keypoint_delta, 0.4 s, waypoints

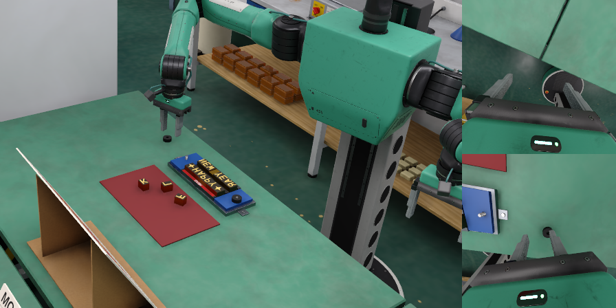R -94 1002 1761, 0 100 0, -84 0 55, 44. L 521 821 1126, 0 100 0, -78 0 62, 110. Base. Camera 1055, 5 52 85, 100 -9 0

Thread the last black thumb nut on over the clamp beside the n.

R488519522511499529491499473 B500500500
